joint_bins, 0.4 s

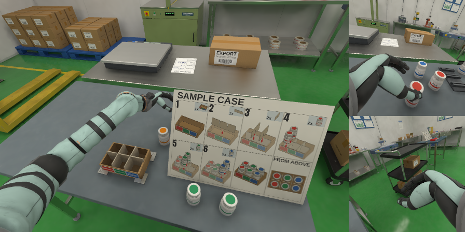R joints 14 48 -2 125 33 -88 142, 535 -365 171, 76 31 -57, 38 -92 0, 14, tips 12 26 104, 18 53 106, 4 52 105. L joints 38 45 -20 81 78 -42 60, 651 237 111, 25 -78 -57, -95 -30 0, 56, tips 13 -5 105, 18 -74 106, 4 -73 105. Torso joints 222. Base. Head 20 36. Camera 154 30 570, 66 28 -70, 34 -94 -5

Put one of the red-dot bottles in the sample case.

128 128 128 128 128 128 128 45 128 128 128 128 128 128 128 128 128 130 114 123 114 119 139 118 163 128 126 128 128 130 128 128 131 128 128 128 128 128 128 128
